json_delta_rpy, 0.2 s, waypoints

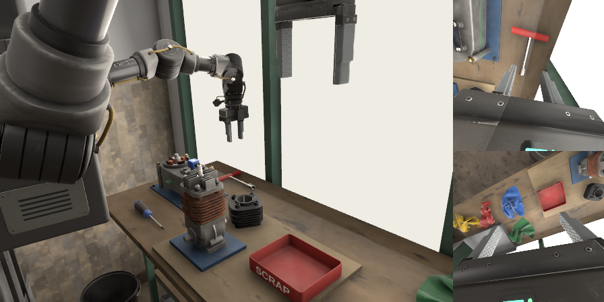R 432 -337 509, 0 0 -100, 0 100 0, 110. L 679 383 190, -1 0 -100, 98 18 -1, 45. Base. Camera 98 -724 565, 41 85 -32, 89 -46 -6

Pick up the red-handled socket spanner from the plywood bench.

{"right": {"position": {"x": -0.1, "y": -0.6, "z": -0.2}}, "left": {"position": {"x": -0.1, "y": 0.2, "z": -61.6}, "rotation": {"roll": 0.0, "pitch": -0.2, "yaw": -0.1}}, "base": {"forward": 0.1, "left": 0.0, "turn_left": 0.0}}
